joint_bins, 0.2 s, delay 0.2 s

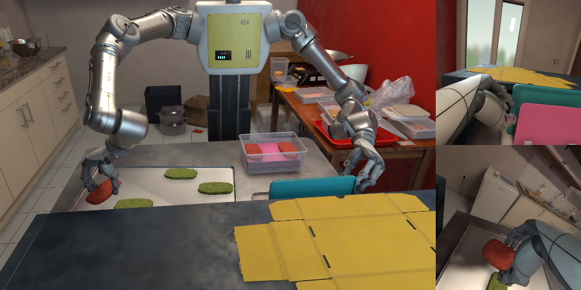R joints 86 43 -118 45 -84 85 -51, 708 -425 91, 0 -2 -100, -38 -93 2, 56, tips 13 14 134, 26 86 136, 7 86 135, -11 45 62. L joints 25 43 -32 94 19 -26 81, 762 256 115, 43 -63 -65, -90 -32 -28, 15, tips 16 -35 134, 25 -66 136, 7 -66 135, -11 -44 71. Torso joints 841. Base. Camera 1420 -132 614, -87 4 -48, 5 100 -1

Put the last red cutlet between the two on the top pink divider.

128 125 133 131 140 142 158 102 128 128 128 128 128 128 128 128 128 128 128 128 128 128 128 128 128 128 128 36 128 128 128 128 128 128 128 128 128 128 128 128 128 128 128 128
